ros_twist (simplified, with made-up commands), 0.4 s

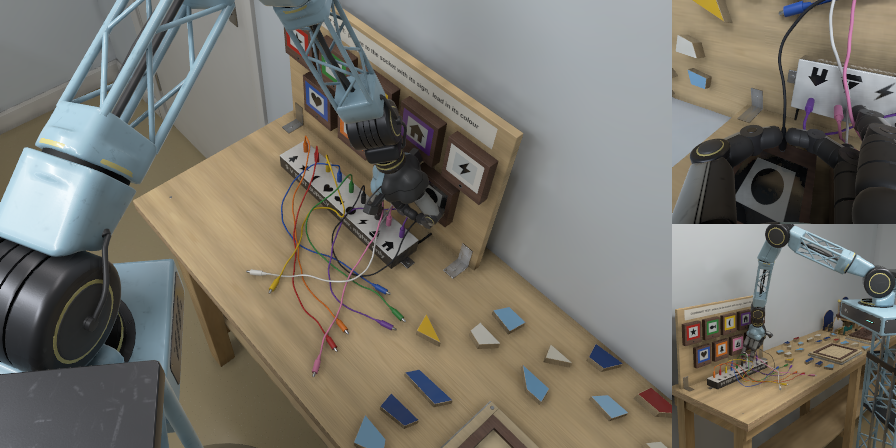R 479 -539 108, -9 -37 -92, 75 59 -31, 3, tips 0 -14 160, 30 95 176, 0 12 162, -30 94 176. Base. Camera -302 -284 1156, 60 -6 -80, -10 -99 0

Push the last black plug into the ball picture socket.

twist: {linear: {x: 0.001, y: 0.002, z: 0.005}, angular: {x: -0.05, y: -0.05, z: 0.05}}
gripper: {position: 0.000}
thumb: {thumb_x: 0.000, thumb_y: 0.000, thumb_z: 0.000}
index: {index_x: 0.000, index_y: 0.000, index_z: 0.000}
middle: {middle_x: 0.000, middle_y: 0.000, middle_z: 0.000}
ring: {ring_x: 0.000, ring_y: 0.000, ring_z: 0.000}
cmd_vel: {linear: {x: 0.000, y: 0.000}, angular: {z: 0.000}}
